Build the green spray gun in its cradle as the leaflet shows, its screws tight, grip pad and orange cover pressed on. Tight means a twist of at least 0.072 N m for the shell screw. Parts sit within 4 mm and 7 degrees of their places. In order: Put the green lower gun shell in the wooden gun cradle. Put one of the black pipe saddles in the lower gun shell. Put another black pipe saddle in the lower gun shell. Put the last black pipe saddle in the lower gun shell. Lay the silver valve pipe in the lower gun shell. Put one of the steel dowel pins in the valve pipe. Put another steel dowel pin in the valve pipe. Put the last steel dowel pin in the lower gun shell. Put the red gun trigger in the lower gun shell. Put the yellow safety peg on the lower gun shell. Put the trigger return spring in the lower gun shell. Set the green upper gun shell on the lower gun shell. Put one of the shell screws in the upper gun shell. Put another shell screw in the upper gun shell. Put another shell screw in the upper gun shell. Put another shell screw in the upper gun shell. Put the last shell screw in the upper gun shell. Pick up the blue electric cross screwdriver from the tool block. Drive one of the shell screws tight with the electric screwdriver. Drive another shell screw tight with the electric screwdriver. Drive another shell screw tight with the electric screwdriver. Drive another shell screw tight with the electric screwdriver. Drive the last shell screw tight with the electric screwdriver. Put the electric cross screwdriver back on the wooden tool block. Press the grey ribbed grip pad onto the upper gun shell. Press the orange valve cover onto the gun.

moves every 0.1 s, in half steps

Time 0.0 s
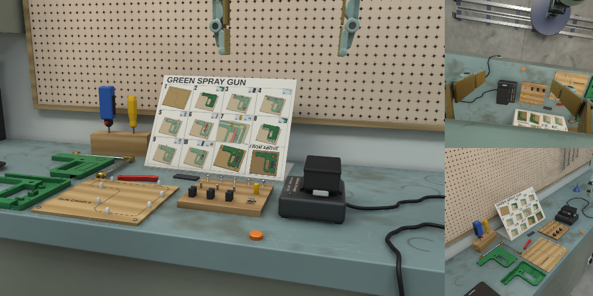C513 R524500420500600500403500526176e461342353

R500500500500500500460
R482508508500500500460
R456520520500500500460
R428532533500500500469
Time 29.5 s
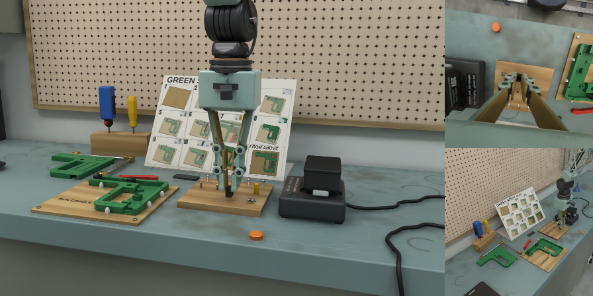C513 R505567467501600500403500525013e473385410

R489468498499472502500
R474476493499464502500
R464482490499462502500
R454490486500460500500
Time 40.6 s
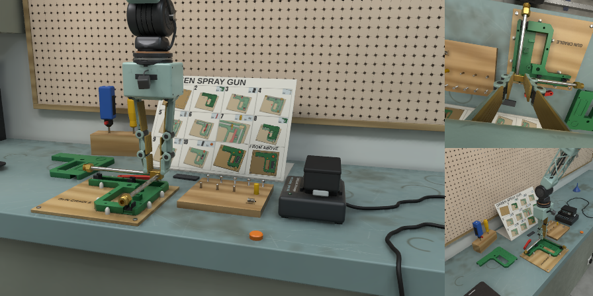C513 R461566488500600501403500525030e444384422

hold
hold
hold
hold
hold
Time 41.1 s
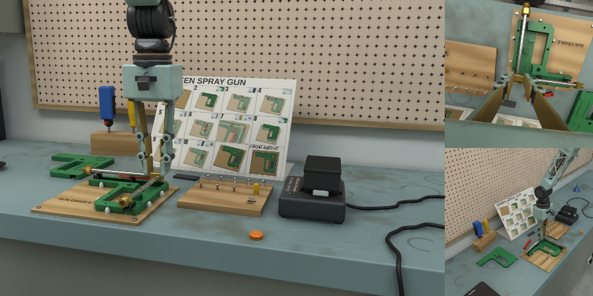C513 R461567488500600500403500525030e444385422

hold
R500502500
R498506499
R498512499
R498516499499500502500
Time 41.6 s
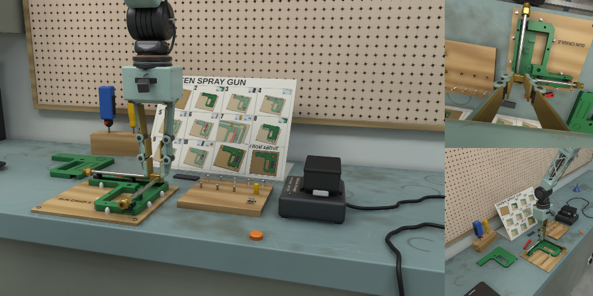C513 R461568488500600500403500525030e444386423

R500518500
R500518500
R500510500
hold
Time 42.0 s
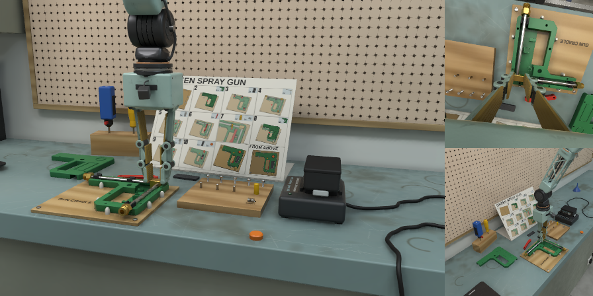C513 R461572488500600500403500525030e444389425

hold
hold
hold
hold
R500500500500500500510
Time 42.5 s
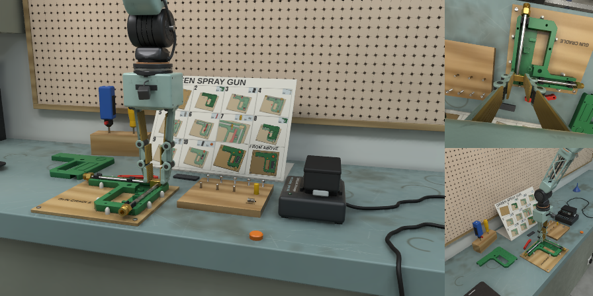C513 R461571488500600500403500525030e444389425

R500500500500500500507
hold
hold
hold
hold
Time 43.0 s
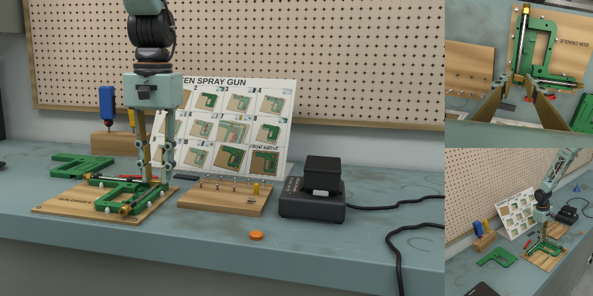C513 R461571488500600500403500525037e444389425

R500490500
R500470500
R517456499500500500481
R548458497
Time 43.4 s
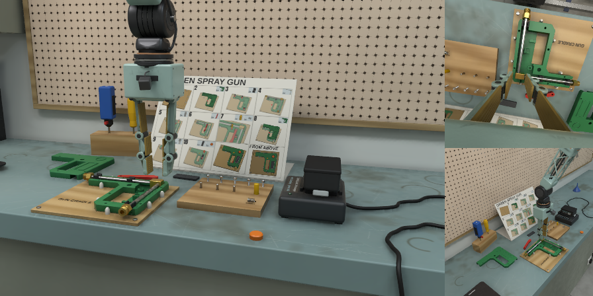C513 R463565488500600500403500525037e444385422

R581470496
R597482495
R599496496
R591512497
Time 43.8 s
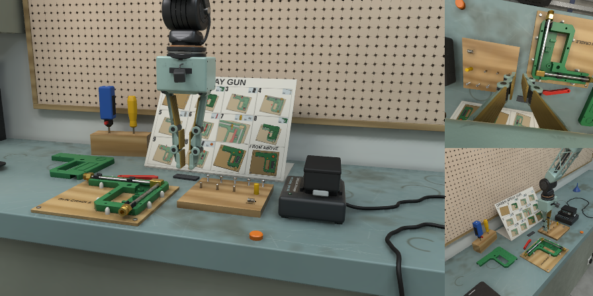C513 R482562487499600500403499525018e455385419

R564522497
R531528498
R506524500
R499514502
